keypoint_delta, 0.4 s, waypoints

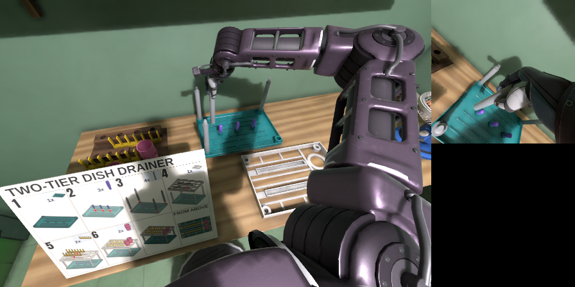R -13 319 472, -1 100 0, -31 0 95, 12, tips 12 27 105, 21 52 105, 5 52 106, -8 36 47, -18 35 42. Base. Camera 564, 0 78 62, 100 0 0

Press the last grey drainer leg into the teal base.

R657507490499499510508500488t502516495i498492497m500492497r500499501l500500500 B500500500
